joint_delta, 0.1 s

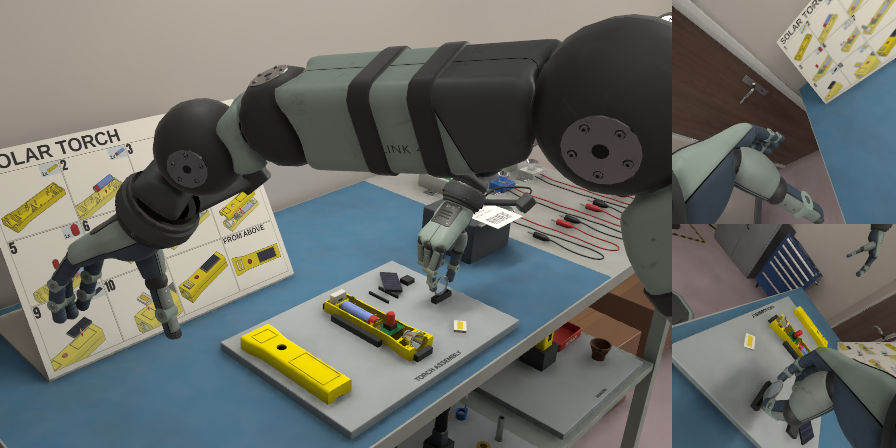R joints 144 49 1 100 4 -39 -100, 465 -327 48, -1 0 -100, 39 92 -1, 15, tips 13 20 104, 13 60 105, 5 36 58, -8 34 52. L joints 147 10 17 80 22 -29 -14, 633 202 242, 0 0 -100, -100 0 0, 81, tips 13 10 103, 18 -89 104, 3 -89 105, -11 -90 102. Torso joints 658. Base. Camera 258 658 602, 33 -84 -43, -93 -38 3

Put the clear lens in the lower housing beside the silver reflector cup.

R527502499503513483506485t501506499i500493499m500500498r500500498 L500500500500500500500500 B500500500
